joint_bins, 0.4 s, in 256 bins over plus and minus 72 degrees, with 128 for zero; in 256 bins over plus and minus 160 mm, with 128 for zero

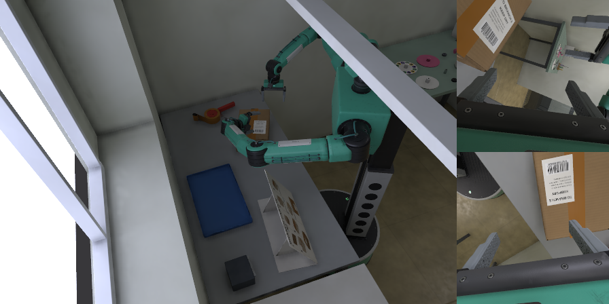R joints 107 71 -119 123 93 -70 -43, 457 -329 277, -1 14 -99, 100 5 0, 110. L joints 82 7 -109 64 -17 67 -14, 545 -147 258, -60 -68 -42, -28 -31 91, 110. Torso joints 763. Base. Camera 334 1258 1635, 18 -64 -75, -98 -17 -8

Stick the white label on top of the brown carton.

116 112 125 113 124 143 130 144 128 128 128 127 128 128 128 255 129 128 128 128
